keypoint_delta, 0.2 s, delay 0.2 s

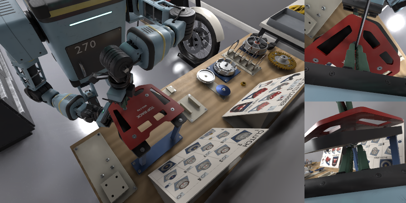R -89 606 342, 87 -42 -26, -29 0 -96, 11. L -86 516 342, 0 100 -1, 29 1 96, 4. Base. Camera 771, 4 82 57, 100 -5 0

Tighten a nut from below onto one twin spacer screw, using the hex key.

R500500500497501490503501511 L501500500512500483488500518 B500500500
